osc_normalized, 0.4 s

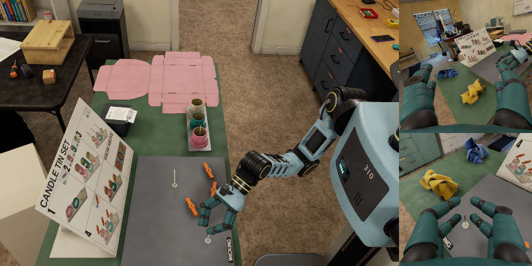R 480 28 108, 61 55 -57, 67 -74 0, 16, tips 19 -16 131, 19 16 131, -19 16 131, -19 -16 131. L 381 309 286, 82 -55 -16, -58 -78 -24, 112, tips 19 66 131, 19 -66 131, -19 -66 131, -19 66 131. Base. Camera 557 478 920, -5 -71 -70, -100 3 5

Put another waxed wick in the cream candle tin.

[0.000, 0.000, -0.008, 0.000, 0.000, 0.000, 0.87, 0.000, 0.027, 0.001, 0.000, -0.027, 0.000, 0.000, -0.027, 0.000, 0.000, 0.027, 0.000, 0.000, 0.000, 0.000, 0.000, 0.000, 0.000, -1.00, 0.000, 0.000, 0.000, 0.000, 0.000, 0.000, 0.000, 0.000, 0.000, 0.000, 0.000, 0.000, 0.000, 0.000, 0.000]
